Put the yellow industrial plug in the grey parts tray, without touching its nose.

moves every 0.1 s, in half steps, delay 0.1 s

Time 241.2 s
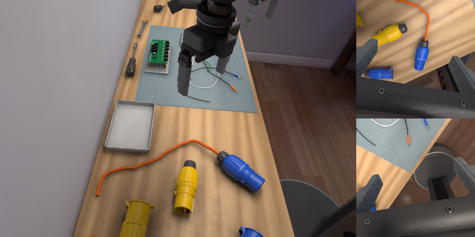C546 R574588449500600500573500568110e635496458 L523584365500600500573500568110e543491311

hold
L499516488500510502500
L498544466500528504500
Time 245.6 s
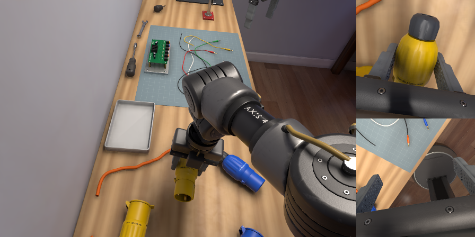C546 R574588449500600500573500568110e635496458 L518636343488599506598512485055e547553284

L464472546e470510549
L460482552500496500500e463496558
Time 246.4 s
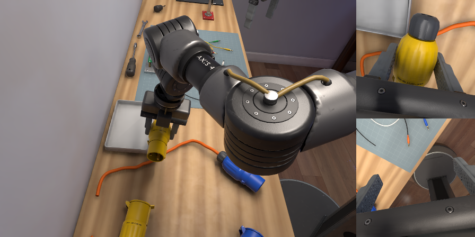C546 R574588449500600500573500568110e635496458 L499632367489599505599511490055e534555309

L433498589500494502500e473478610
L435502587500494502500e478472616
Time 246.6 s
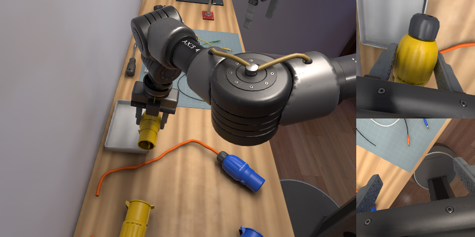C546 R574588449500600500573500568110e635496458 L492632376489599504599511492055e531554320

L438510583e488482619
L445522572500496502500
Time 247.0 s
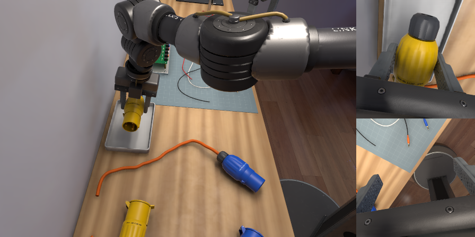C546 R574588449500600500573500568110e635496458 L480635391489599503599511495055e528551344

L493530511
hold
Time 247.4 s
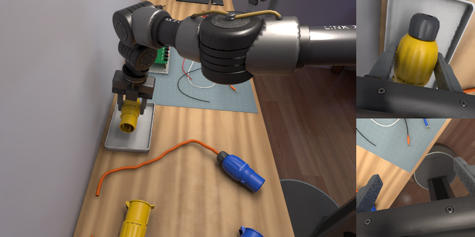C546 R574588449500600500573500568110e635496458 L478640393488599503599512496055e529554352

hold
hold
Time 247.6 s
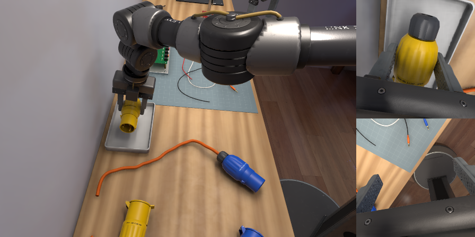C546 R574588449500600500573500568110e635496458 L478640393488599504599512496055e529554352

L500518500500498500500
L500534500502498500500
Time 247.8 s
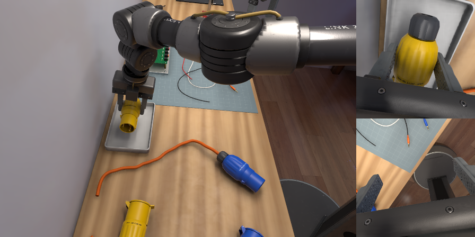C546 R574588449500600500573500568110e635496458 L478640394488599503599512496055e529554352

L502542500
L502536500
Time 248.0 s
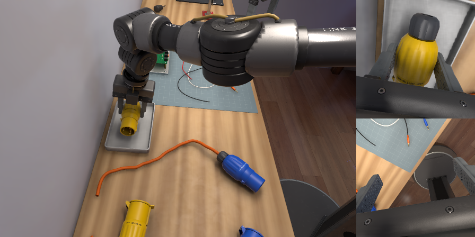C546 R574588449500600500573500568110e635496458 L478644393488599504599512497055e530556353

L500530500
L500524500
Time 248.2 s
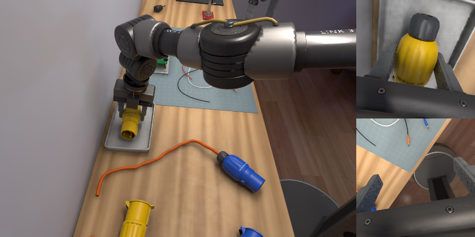C546 R574588449500600500573500568110e635496458 L478648393488599504599512497055e530558354

L500512500
hold
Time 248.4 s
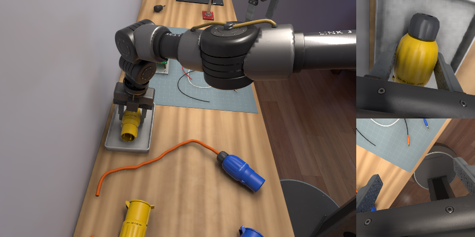C546 R574588449500600500573500568110e635496458 L478650394488599504599512497055e531560355

hold
hold
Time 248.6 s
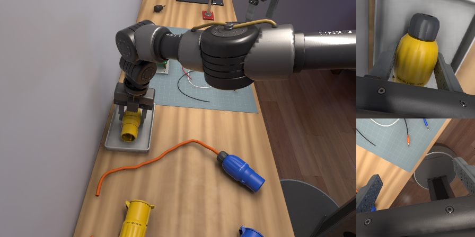C546 R574588449500600500573500568110e635496458 L478650394488599504599513497055e531560355

L500500500500500500521
hold
hold
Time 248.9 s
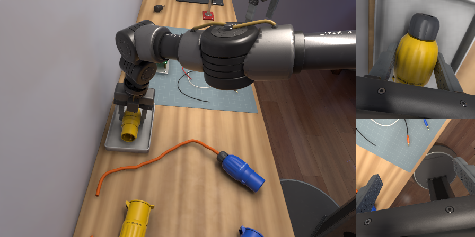C546 R574588449500600500573500568110e635496458 L478650394488599504599512497055e531560355

hold
L502496500
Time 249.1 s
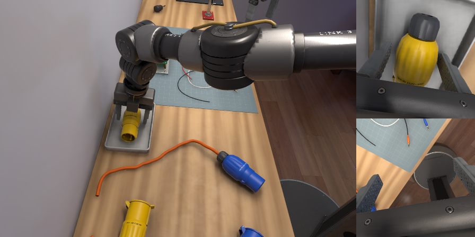C546 R574588449500600500573500568110e635496458 L478650394488599504599512497076e531560355

L504478498
L504456498
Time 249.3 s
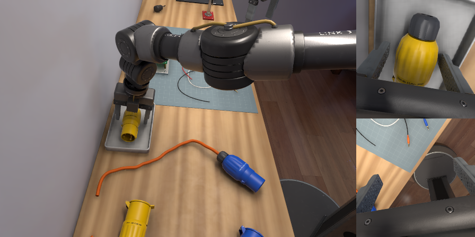C546 R574588449500600500573500568110e635496458 L478650394488599504599512497076e531560355

L506434497
L511424495
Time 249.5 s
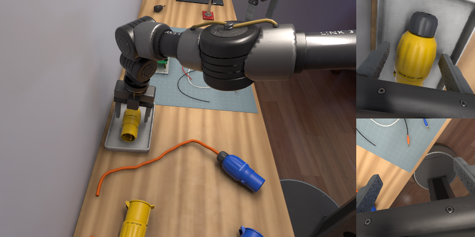C546 R574588449500600500573500568110e635496458 L479647393488599504599513497076e530558352

L521416492
L529416491e487442456
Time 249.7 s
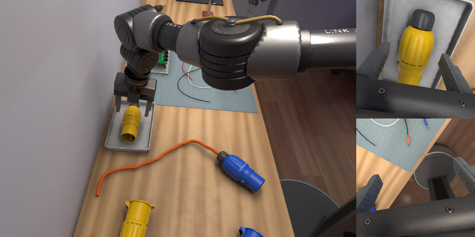C546 R574588449500600500573500568110e635496458 L480639393487599504599513497076e529554348

L536422488e489436454
L538436486e493446461
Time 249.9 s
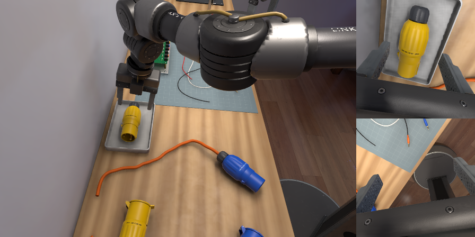C546 R574588449500600500573500568110e635496458 L482630392487599504599513497076e528549343

L525462491e497470477
Le499486494
